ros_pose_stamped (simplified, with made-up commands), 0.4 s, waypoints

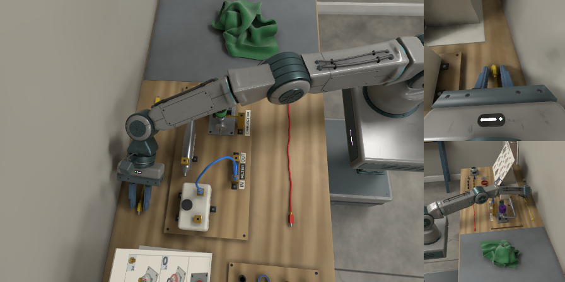R 777 382 14, 11 78 -61, 99 -8 7, 26. Camera 528 467 759, 8 -35 -93, -100 -7 -6
pose: {position: {x: 0.7765, y: 0.3820, z: 0.0144}, orientation: {x: -0.649, y: -0.620, z: -0.344, w: 0.275}}
gripper: {position: 0.0264}

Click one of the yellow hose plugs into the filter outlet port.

pose: {position: {x: 0.7754, y: 0.3817, z: 0.0161}, orientation: {x: -0.649, y: -0.620, z: -0.344, w: 0.275}}
gripper: {position: 0.0004}
